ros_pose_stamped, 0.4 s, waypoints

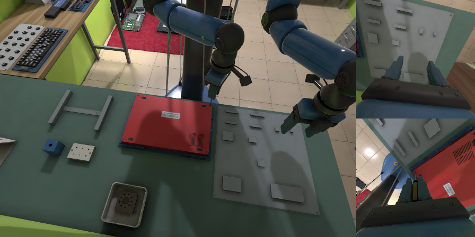R 345 83 103, 0 0 -100, 91 -42 0, 18. L 473 337 136, 0 1 -100, 0 100 1, 63. Base. Camera 789 14 633, -51 -7 -86, -16 99 2
right_pose: {position: {x: 0.3453, y: 0.0835, z: 0.1026}, orientation: {x: 0.842, y: 0.539, z: 0.001, w: 0.001}}
right_gripper: {position: 0.0176}
left_pose: {position: {x: 0.4729, y: 0.3367, z: 0.1358}, orientation: {x: 0.001, y: 1.000, z: 0.003, w: 0.002}}
left_gripper: {position: 0.0629}
base: {forward: 0.0000, left: 0.0000, turn_left: 0.000}

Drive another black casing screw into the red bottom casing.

right_pose: {position: {x: 0.3449, y: 0.0830, z: 0.1023}, orientation: {x: 0.546, y: 0.838, z: 0.000, w: 0.000}}
right_gripper: {position: 0.0005}
left_pose: {position: {x: 0.4730, y: 0.3366, z: 0.1358}, orientation: {x: 0.001, y: 1.000, z: 0.003, w: 0.002}}
base: {forward: 0.0001, left: -0.0001, turn_left: 0.000}
